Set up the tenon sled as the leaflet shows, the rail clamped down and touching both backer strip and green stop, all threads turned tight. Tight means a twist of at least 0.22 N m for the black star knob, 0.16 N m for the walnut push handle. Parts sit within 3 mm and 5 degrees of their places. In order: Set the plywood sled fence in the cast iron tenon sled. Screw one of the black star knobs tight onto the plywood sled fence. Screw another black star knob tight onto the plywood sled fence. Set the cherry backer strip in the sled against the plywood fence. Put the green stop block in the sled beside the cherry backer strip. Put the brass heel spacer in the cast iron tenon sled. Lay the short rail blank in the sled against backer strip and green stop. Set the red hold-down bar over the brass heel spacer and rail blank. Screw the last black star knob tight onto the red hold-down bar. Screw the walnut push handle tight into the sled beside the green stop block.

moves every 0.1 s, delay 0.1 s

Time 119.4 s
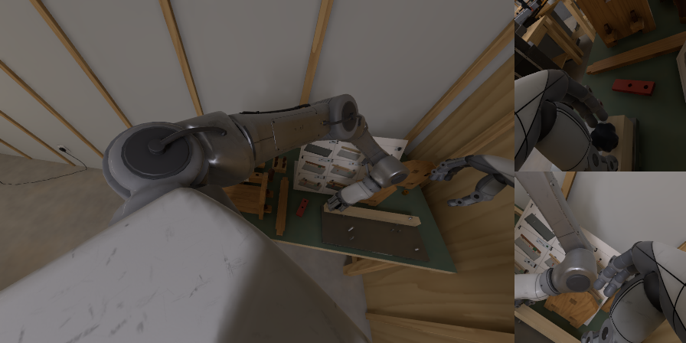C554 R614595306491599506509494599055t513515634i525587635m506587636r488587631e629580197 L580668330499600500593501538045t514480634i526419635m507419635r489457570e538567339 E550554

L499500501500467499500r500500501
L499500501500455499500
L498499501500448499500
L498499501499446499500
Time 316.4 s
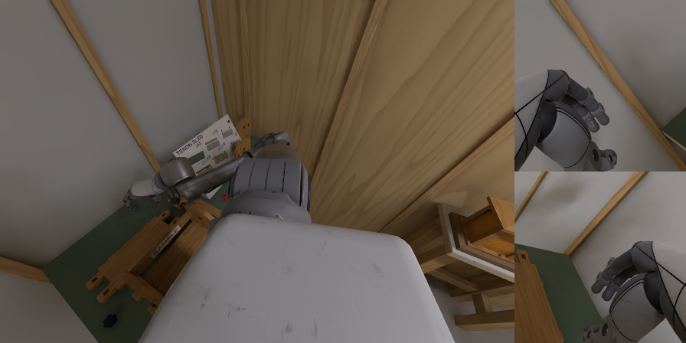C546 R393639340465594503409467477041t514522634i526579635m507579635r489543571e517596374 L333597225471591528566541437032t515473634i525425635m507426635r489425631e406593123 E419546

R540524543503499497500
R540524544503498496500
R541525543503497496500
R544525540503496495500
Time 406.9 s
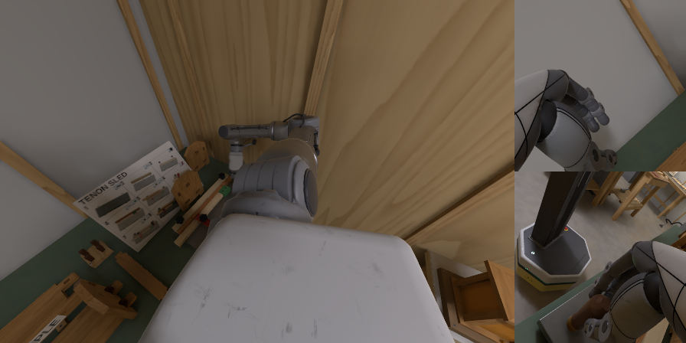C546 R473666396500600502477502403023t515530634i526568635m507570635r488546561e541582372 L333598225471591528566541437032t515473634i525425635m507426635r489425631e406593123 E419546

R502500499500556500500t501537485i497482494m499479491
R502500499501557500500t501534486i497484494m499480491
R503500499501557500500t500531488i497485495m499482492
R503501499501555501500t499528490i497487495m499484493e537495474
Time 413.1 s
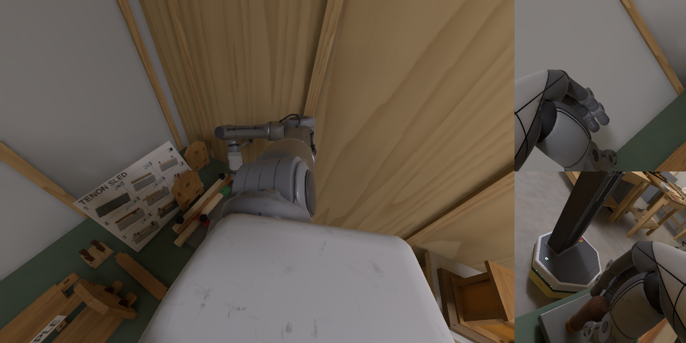C546 R473665396500600500511500401028t515527635i526571635m507571636r490543571e532582375 L333598225471591528566541437032t515473634i525425635m507426635r489425631e406593123 E419546

Rt500506498i500498499m500496498
Rt502522493i499490497m500489495r500501498
Rt504538486i498484494m499483492r500500497
Rt505541482i497482493m499481491r500500497
Rt505541482m499481491r500500497
Rt505540483i497482493m500480491r500500497
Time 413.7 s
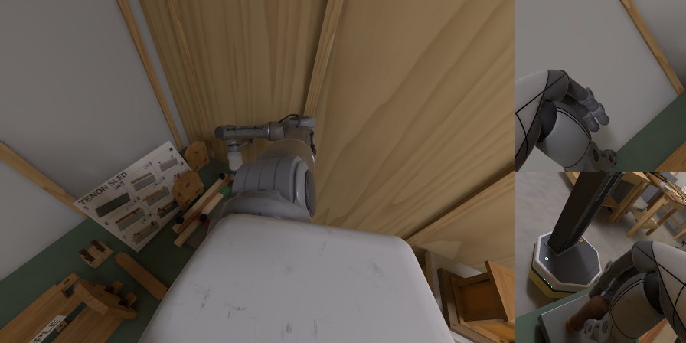C546 R473665396500600500511500401023t515529634i526568635m506570635r490543568e532582375 L333598225471591528566541437032t515473634i525425635m507426635r489425631e406593123 E419546

Rt504540483r500500497
Rt504539483m499480491r500500497
Rt504538484i497484494m498481491r500501497
R501498498500501500500t504535487i497485495m498483493r500501497
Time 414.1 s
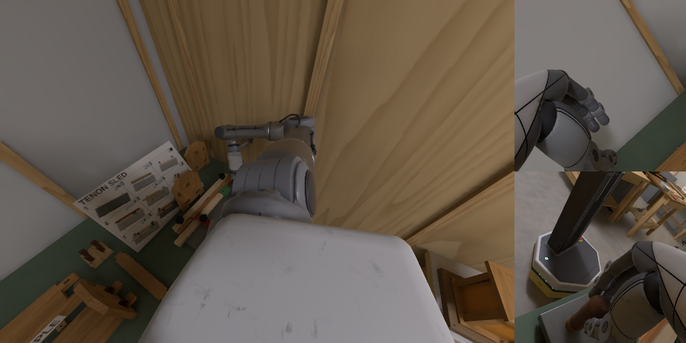C546 R473665396500600500511500401023t515529634i526568635m507570635r490544564e532582375 L333598225471591528566541437032t515473634i525425635m507426635r489425631e406593123 E419546

R501499498500511500500t503533487i497486495e505498499
R501499498500524500500t503533488m499484493r499501498
R501499498500539500500t503532488
R501499498500550500500t503532488r499502499
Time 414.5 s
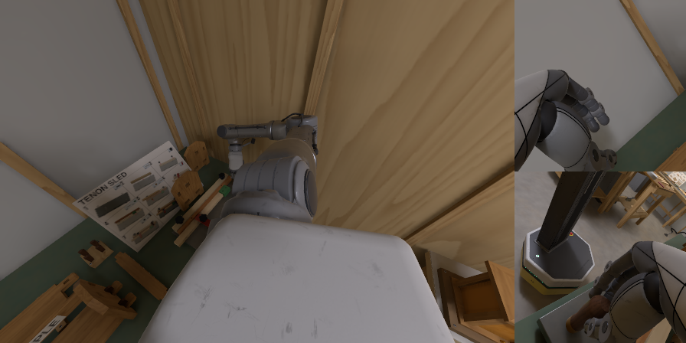C546 R473665396500600500495500400024t515529634i526568635m506570635r490545561e535581375 L333597225471591528566541437032t515473634i525425635m507426635r489425631e406593123 E419546

R501499499501555501500t503532488
R501499499501556501500t503533488e545496476
R502499499501557501500t503533487m500483493
R502499500501556500500t503534487
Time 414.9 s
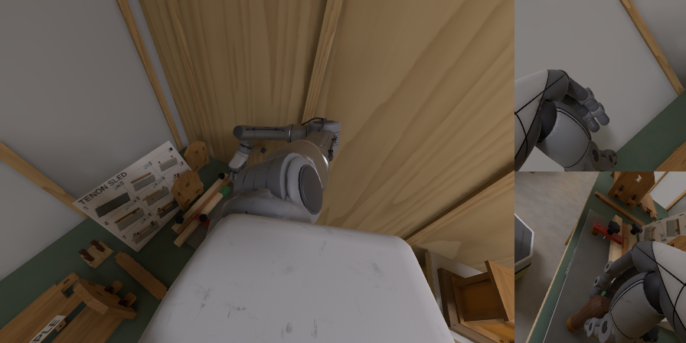C546 R473665396501600500427501432024t515529634i526568635m506570635r489547560e551581367 L333597225471591528566541437032t515473634i525425635m507426635r489425631e406593123 E419546

R502499500501553501500t503533487i497485495e534495475
R502499499501549501500t503534487i497484495e531520465
R502499499501548502500t503534487e525551451
R502499499501550501500t503533487
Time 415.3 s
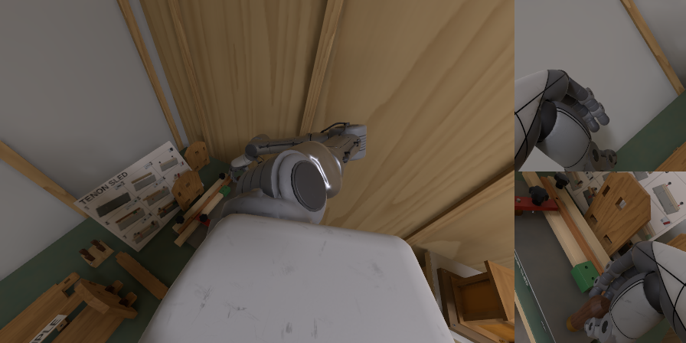C546 R473665397502600499401502511024t515530634i526569635m507570635r489547560e569588350 L333598225471591528566541437032t515473634i525425635m507426635r489425631e406593123 E419546

R502499499501552500500t503532488e493584436
R502499500502554500500t502531488i497484494
R502499499501556500500t502530489
R502499500501557499500t502530489i497485495m499483493
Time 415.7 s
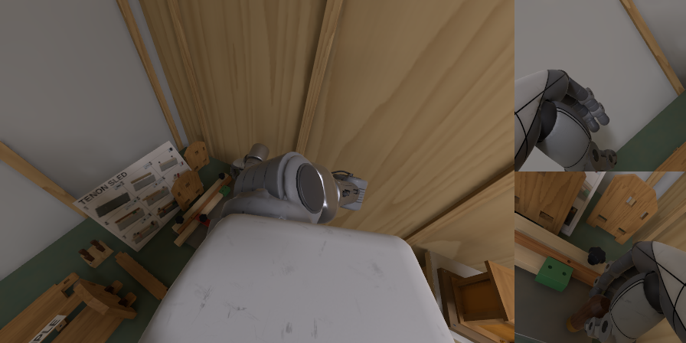C546 R472665397500600499436500577024t515530634i526569635m507571635r489547560e559621325 L333597225471591528566541437032t515473634i525425635m507426635r489425631e406593124 E419546

R503499500501557498500t502530489
R503499499500557498500t502531489
R503499499500553499500t502530489
R503499499500543499500t502530489e443520498
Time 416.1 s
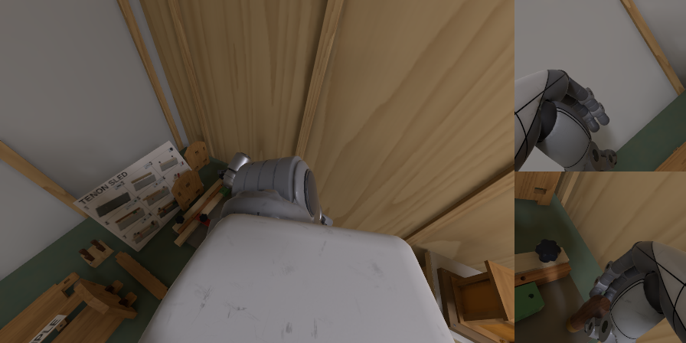C546 R473665397499600499513501599024t515530634i525569635m507570635r489547560e532641316 L333598225471591528566541437032t515473634i525425635m507426635r489425631e407593123 E419546

R503499498500533498500t502530489
R503499498500524498500t502530489
R503499498499516499500t502530489
R503499498499508499500t502531489
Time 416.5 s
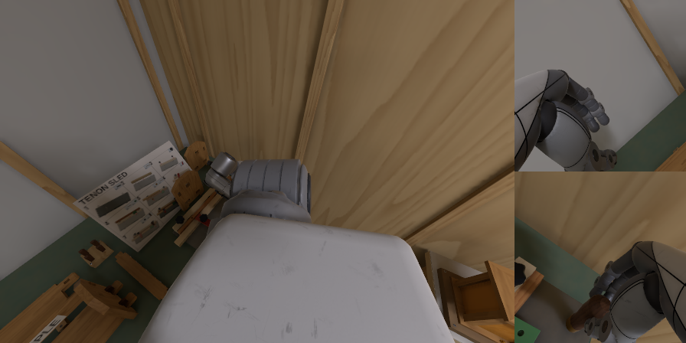C546 R473665397499600500552500585024t515530634i525569635m507570635r489547560e520644315 L333598225471591528566541437032t515473634i525425635m507426635r489425631e407593123 E419546

Rt502531489
Rt502531489
Rt502530489
Rt501519494i499490497m500489496
Rt500503499i500498499m500498499
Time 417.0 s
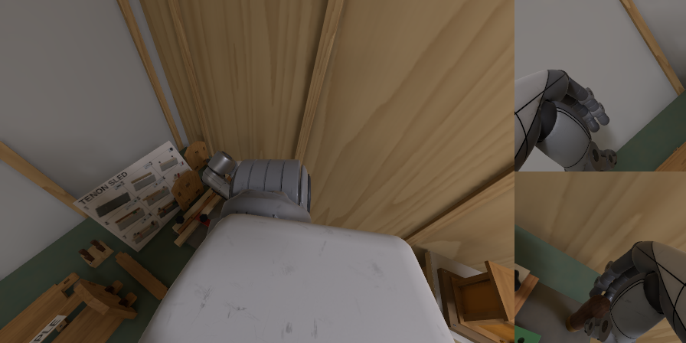C546 R473665397500600500558500581024t515529634i526569635m507570636r489547560e516645316 L333598225471591528566541437032t515473634i525425635m507426635r489425631e407593123 E419546

Rt500499500i500501500m500501500
hold
Rt500499500i499500500m500501500
Ri499500500m500501500
Rt499496500i499503500m500504500
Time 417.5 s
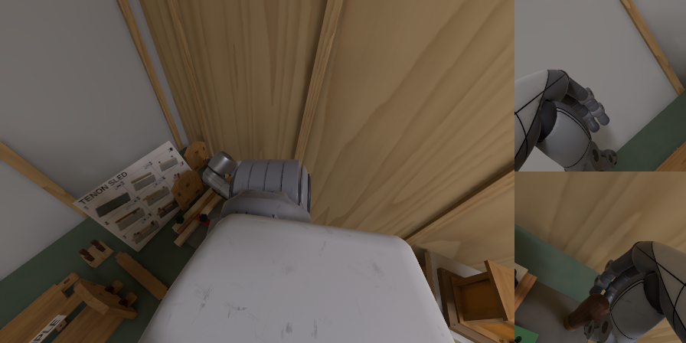C546 R473665397500600499558500581029t515527634i526572636m507572636r489547560e516645316 L333597225470591528566541437032t515473634i525425635m507426635r489425631e406593123 E419546

Rt499494500i499507500m500507500r500498504
Rt499494500i500510499m500508500r501497507
Ri500506500r501497507
Rr500499506
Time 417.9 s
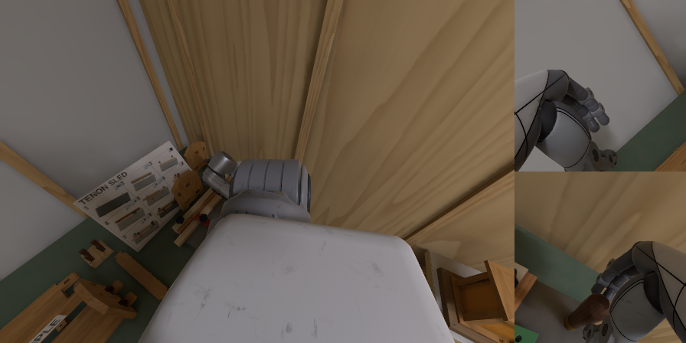C546 R473665397500600499558500581042t514522634i525580635m507579636r489544565e516645316 L333598225471591528566541437032t515473634i525425635m507426635r489425631e406593123 E419546

Ri500499500r500500504
R501499499500495500500r500500503
R501499499500484500500
R501499500500470501500e541490501
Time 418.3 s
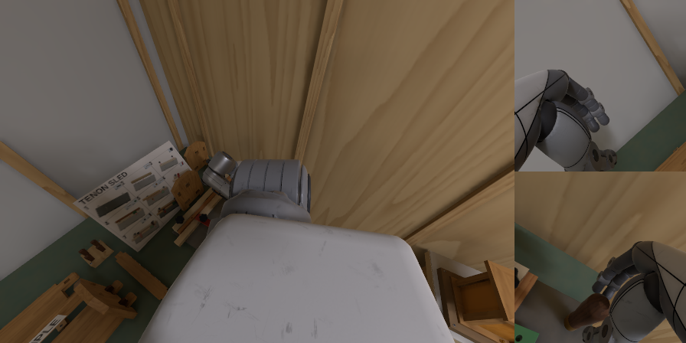C546 R473665397501600499553500585044t514521634i525580635m507581636r489543571e520644316 L333598225471591528566541437032t515473634i525425635m507426635r489425631e406593123 E419546

R502499500500456501500
R502499499500448501500
R502499499500445501500e571462513
R501499499500444502500
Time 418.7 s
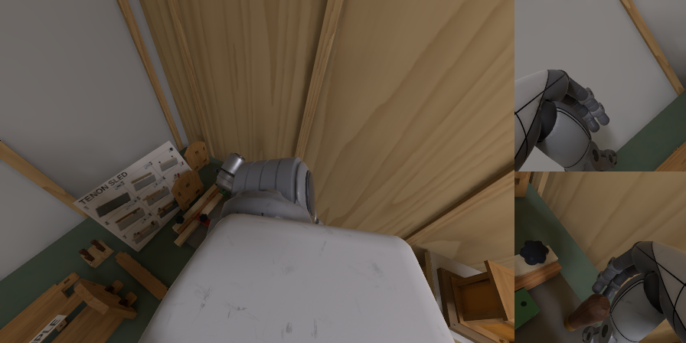C546 R473665397502600499501500600044t514521634i525580635m507581636r489543571e539637317 L333597225471591528566541437032t515473634i525425635m507426635r489425631e406593123 E419546

R501499499499443502500
R501498499499444502500
R501498499499444502500
R501498499499446503500
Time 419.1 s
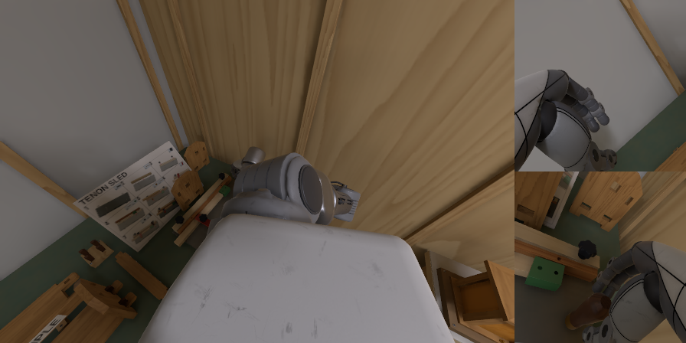C546 R473666397503600500420502560044t514521634i525580635m507581636r489543571e567604338 L333598225471591528566541437032t515473634i525425635m507426635r489425631e406593124 E419546

R502498500499451502500e499411565
R502498500499456501500e482432554
R501498501499456501500e475475534
R500497500498452501500e471505522
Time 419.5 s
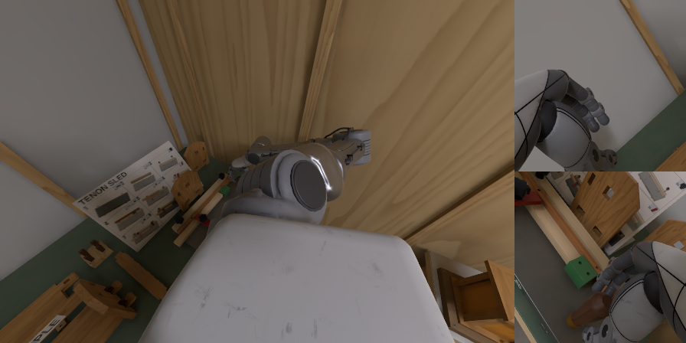C546 R473666397502600502400502494044t514520634i525580635m507581636r489543571e563578359 L333598225470591528566541437032t515473634i525425635m507426635r489425631e406593123 E419546

R499496498498448501500
R499496498498445500500
R500498499499444500500
R499498500499444500500
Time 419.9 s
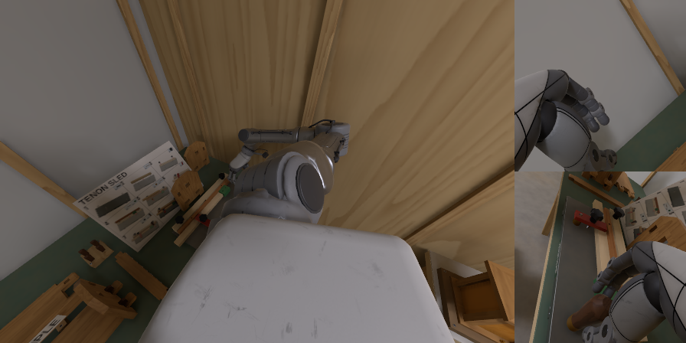C546 R473666396500600501433501426044t514520634i525580635m507581636r489543571e548582368 L333597225470591528566541437032t515473634i525425635m507426635r489425631e406593123 E419546

R500497499499449499500
R500497499499459499500e463495518
R501497499500470499500
R501498499500477499500e480494509
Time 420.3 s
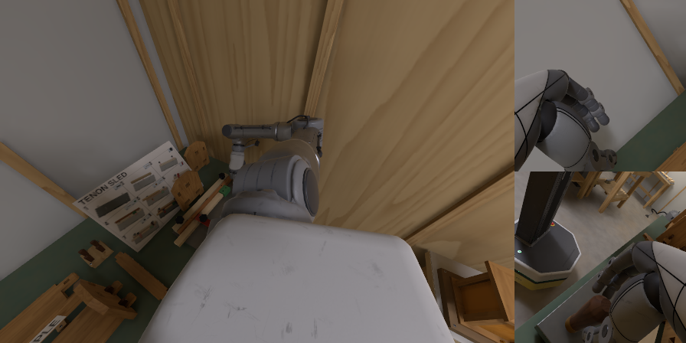C546 R473666396499600500494500400044t514520634i525580635m507581636r489543571e535581375 L333598225471591528566541437032t515473634i525425635m507426635r489425631e407593123 E419546

R501498499500485499500t500503500i500498500m500496499
Rt501506500i500494500m500492499
Rt502509500i500491500m500490500
Rt502511500i500489500m500490500
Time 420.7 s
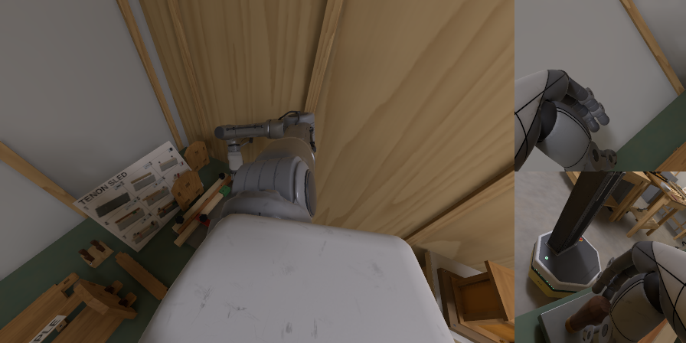C546 R473665396500600500512500401036t514524634i525577635m507575635r489543571e531580376 L333598225471591528566541437032t515473634i525425635m507426635r489425631e406593123 E419546

R501499498t500504500i500499500m500499500
Rt501516496i499496499m500495497r500500498
Rt503531489i498490496m499488494r500500497
Rt504539483i498484494m499483492r500500497
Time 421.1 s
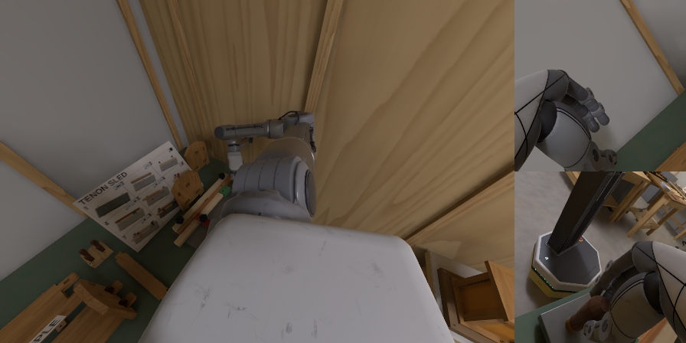C546 R473665396500600500511500401026t515529634i525571635m507571635r489543570e531580376 L333597225471591528566541437032t515473634i525425635m507426635r489425631e406593123 E419546

Rt504537484r500500497
Rt504539483i498481494m500480492r500500497
Rt504538483r500500497
Rt504539483r500500497
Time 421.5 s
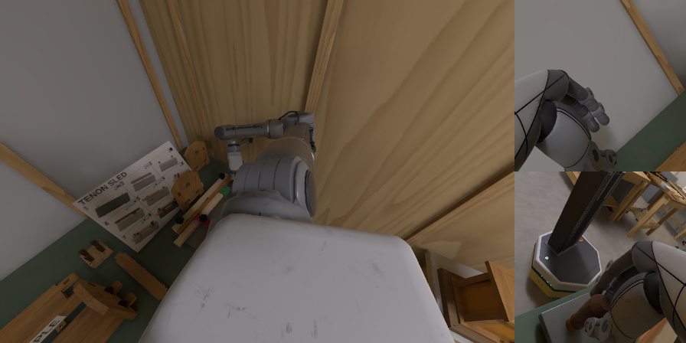C546 R473665396500600500511500401024t515530634i525570634m506571634r489543567e531580376 L333597225471591528566541437032t515473634i525425635m507426635r489425631e406593122 E419546

Rt504539483i498482494r500501497
R502499498500506500500t504539483i498484494m498482492r500501497
R502499498500518500500t504537484
R502499498500533500500t504536485i497485495m499483493r500501498
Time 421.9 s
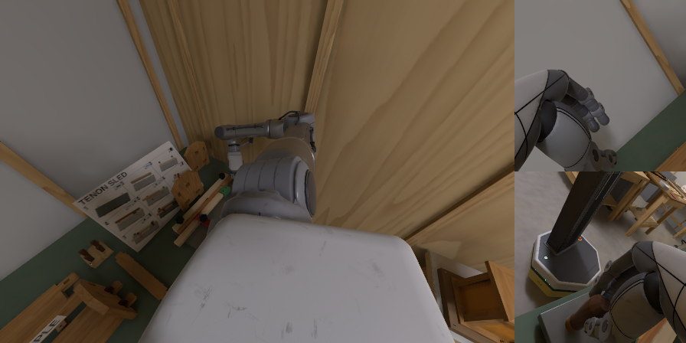C546 R473665396500600500505500400024t515530634i526569635m507570635r489544562e533580375 L333598225471591528566541437032t515473634i525425635m507426635r489425631e407593123 E419546

R502499498500546500500t503534486i497486495m500484493
R502499498500554500500t503534486r500501499e540499482
R502499498500557501500t503534487r500502499
R502499498501557501500t503534487m499484494e544492477
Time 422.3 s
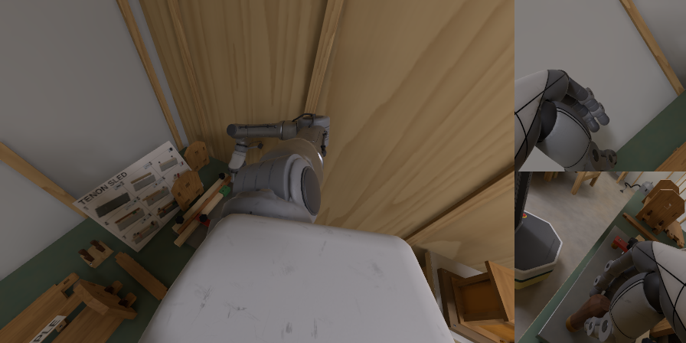C546 R473665396501600500441501419024t515530634i526570635m507570635r489545561e549579368 L333597225471591528566541437032t515473634i525425635m507426635r489425631e406593123 E419546

R503499499501557500500t503534486
R503500500501553501500t503534486
R503500499501547501500t503533487i498484495m500484493e529495479
R502499498500543501500t503535485i497483494m500482492e529530464
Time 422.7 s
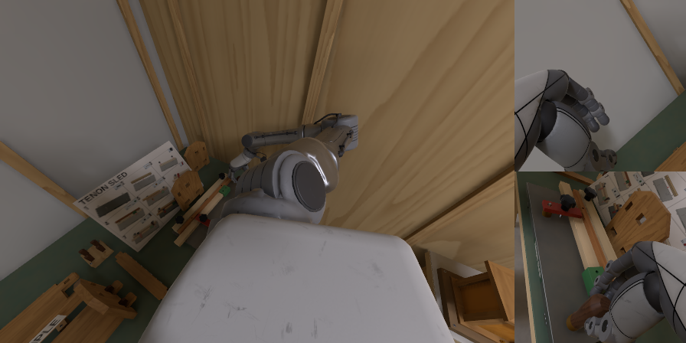C546 R473666397502600500401502485023t515531634i526571635m506571635r489547560e563574361 L333598225471591528566541437032t515473634i525425635m507426635r489425631e406593123 E419546

R501499498501543502500t503535485i497482494e524569444
R502499498501545501500t503535485
R502499498501547500500t503536485e492585438
R501499499501551500500t503535485m499481492
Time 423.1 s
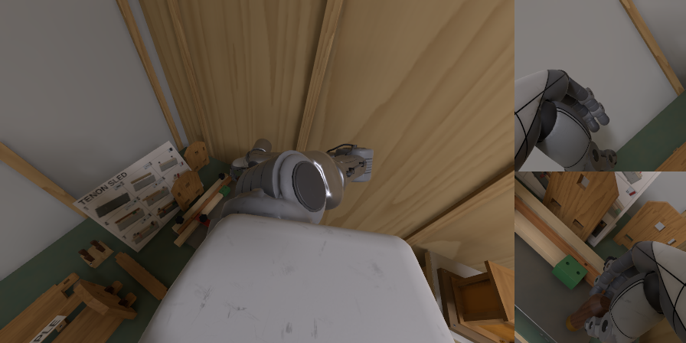C546 R473666396500600499412501547023t515531633i526571635m507571635r489547560e568605337 L333598225470591528566541437032t515473634i525425635m507426635r489425631e406593123 E419546

R501499499501555499500t503535485
R501499499501557499500t503535485
R501499499501557499500t503535485
R501499499501557499500t503535485m499482492
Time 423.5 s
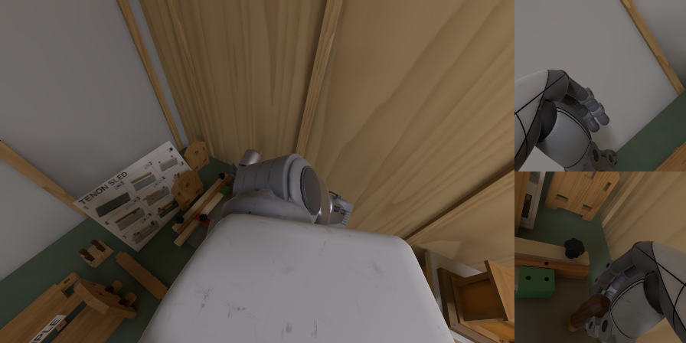C546 R473665397499600499472500596023t515531634i526570635m507571635r489547560e547633319 L333598225471591528566541437032t515473634i525425635m507426635r489425631e406593124 E419546

R502499499500553499500t503535486e430533492
R502499499500544498500t503535486
R502499499500533498500t503534486
R502499499500524499500t503534486
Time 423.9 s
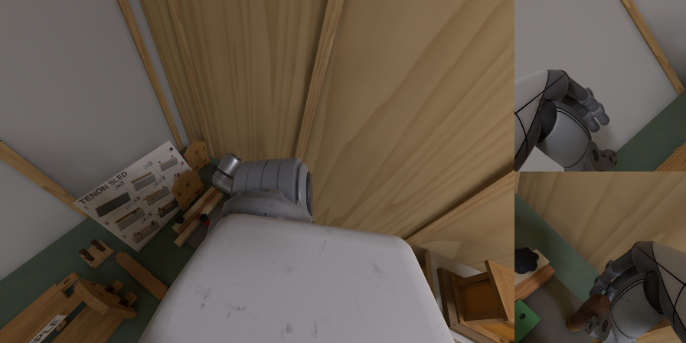C546 R473665397499600500541500591023t515531634i526570635m506571635r489547560e523643316 L333598225471591528566541437032t515473634i525425635m507426635r489425631e407593123 E419546

R502499499500516499500t503534486i497483494
R502499499499508499500t503534486
Rt503534486
Rt503534486
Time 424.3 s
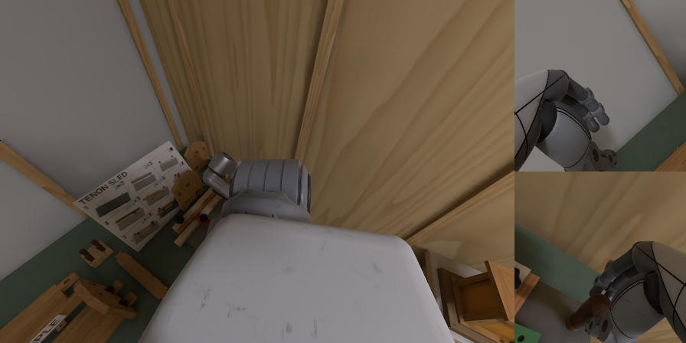C546 R473665397500600500558500582023t515531634i526570635m506571635r489547560e517644316 L333597225471591528566541437032t515473634i525425635m507426635r489425631e407593123 E419546

R502499498500500500500t503534486
Rt501522493i498489497m500489496
Rt500504499i500498499m500498499
Rt500499500i500501500m500501500
R502499499
R502499499t500499500i499500500
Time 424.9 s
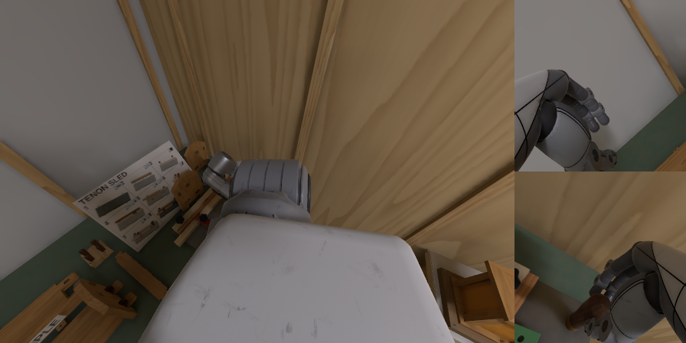C546 R473665396500600499558500581027t515529634i527572635m507572635r489547560e517644316 L333597225471591528566541437032t515473634i525425635m507426635r489425631e406593123 E419546

Ri499500500m500501500
Rt500497500i500504500m500504500
Rt499492500i500509500m500508500r500498504
Rt499491500i500510500m500507500r500499505
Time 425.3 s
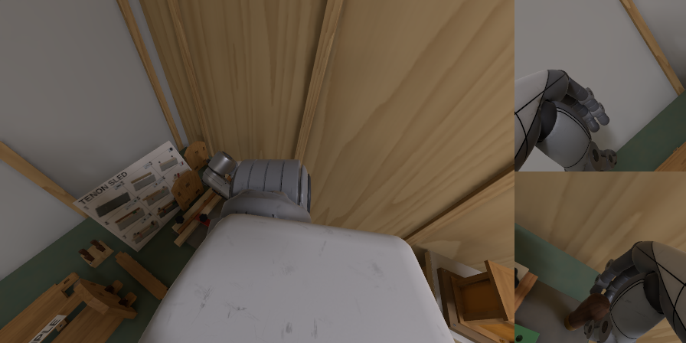C546 R473665397500600499558501582032t515527634i526575635m507575635r489547560e517644316 L333597225471591528566541437032t515473634i525425635m507426635r489425631e406593123 E419546

Rt499495500i499505500r500499506
Ri499500500r500499506
Ri500498500r500499505
R501499500500495500500r500498504
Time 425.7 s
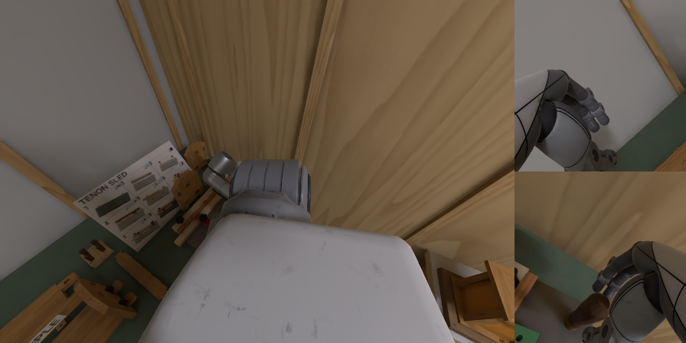C546 R473665397500600499558501582045t514520634i525582635m507580635r489545567e517644316 L333597225471591528566541437032t515473634i525425635m507426635r489425631e406593123 E419546

R501499500500484500500e523495501
R501499499500470500500
R502499499500457501500r500500501
R502499499500448501500e569472506
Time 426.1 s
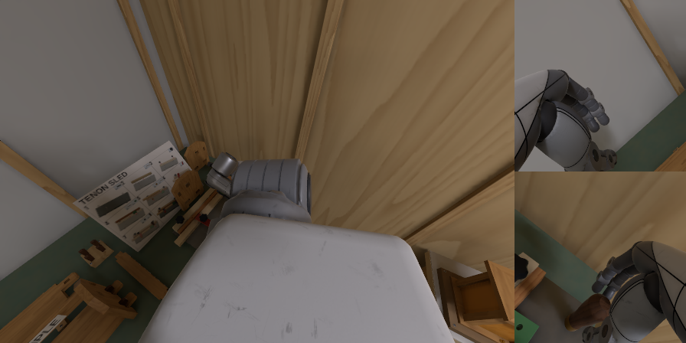C546 R473666397501600499530500595044t514520634i526581635m507580635r489543571e532640317 L333598225471591528566541437032t515473634i525425635m507426635r489425631e407593123 E419546

R502499499500444501500
R502499499500444502500
R501498499499444502500
R501498499499444502500
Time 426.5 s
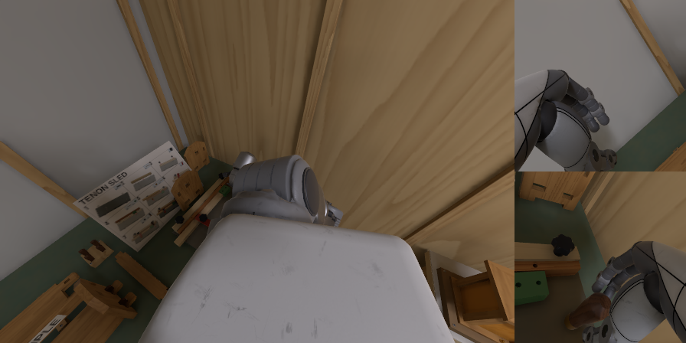C546 R473666397502600500451501587044t514520634i526581635m507580635r489543571e559621326 L333597225470591528566541437032t515473634i525425635m507426635r489425631e406593124 E419546

R502498499499444502500
R502498500499446503500
R502498500498451502500
R502498501499456501500e480427557
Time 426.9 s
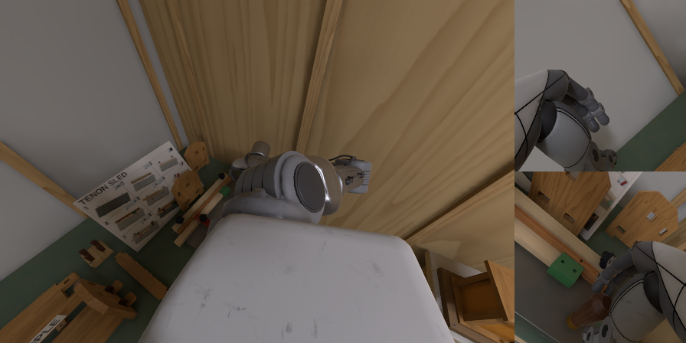C546 R473666396502600501406502534044t514520634i526580635m507580635r489543571e569594345 L333597225470591528566541437032t515473634i525425635m507426635r489425631e406593123 E419546

R501498501499456501500e475477532
R500497499499452501500
R499496498498448501500
R499497499498446500500
